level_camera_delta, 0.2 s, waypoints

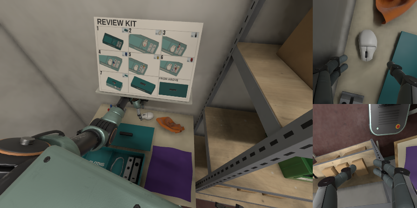R 305 716 -19, 11 98 15, -91 4 41, 39, tips 0 -29 146, 12 27 147, -12 27 147. L -111 734 541, 17 99 1, 5 0 -100, 93, tips 0 61 145, 12 -48 147, -12 -48 147. Base. Head 22 50. Camera 1596, 0 77 64, 100 0 0

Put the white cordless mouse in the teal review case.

R501500500500500500500t500500500i500501500m500501500 L544499490500499506501t500501500i500500500m500500500 B500500500
